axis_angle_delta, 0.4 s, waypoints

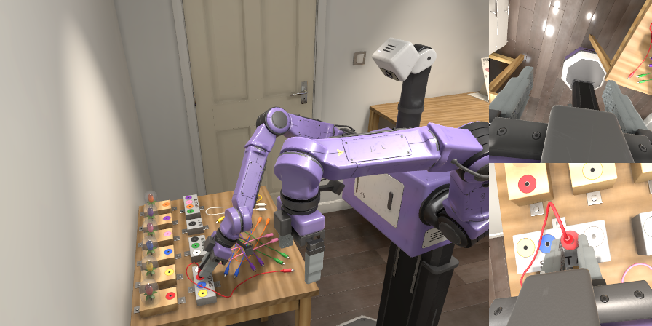R 651 -132 55, 57 -9 -82, -15 -99 0, 21. L 531 249 382, 0 0 -100, 0 -100 0, 94. Base. Camera 798 718 882, -30 -83 -47, -93 36 -6

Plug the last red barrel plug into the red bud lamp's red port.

right position: -5.6 1.3 5.8; rotation: 0.17 0.98 -0.13 12.5
left position: 0.0 0.0 0.0
base: 0.0 0.0 0.0
